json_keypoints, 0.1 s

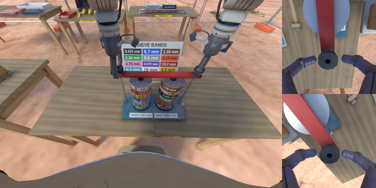R 419 -240 280, 0 -1 -100, 80 -60 1, 50, tips 0 -34 131, 0 34 132. L 418 100 280, 1 1 -100, -100 0 -1, 50, tips 0 33 131, 0 -33 132. Base. Camera 98 0 548, 59 1 -80, 2 -100 0
{"right": {"points": [419.3, -238.5, 399.5, 390.9, -218.7, 279.3, 447.5, -260.7, 279.7], "thumb": [0.0, -33.5, 131.0], "index": [0.0, 33.5, 132.0]}, "left": {"points": [416.7, 99.3, 400.1, 382.7, 100.5, 279.8, 452.8, 100.2, 280.5], "thumb": [0.0, 33.4, 131.3], "index": [0.0, -33.3, 132.0]}, "base": [0.0, 0.0, 0.000]}

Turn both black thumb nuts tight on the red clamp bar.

{"right": {"points": [419.2, -238.6, 399.6, 390.7, -218.7, 279.5, 447.5, -260.4, 279.8], "thumb": [0.0, -33.4, 130.8], "index": [0.0, 33.8, 131.8]}, "left": {"points": [416.5, 99.3, 399.7, 382.8, 100.4, 279.3, 453.0, 100.2, 280.1], "thumb": [0.0, 33.8, 131.5], "index": [0.0, -33.1, 132.0]}, "base": [-0.1, 0.0, 0.000]}
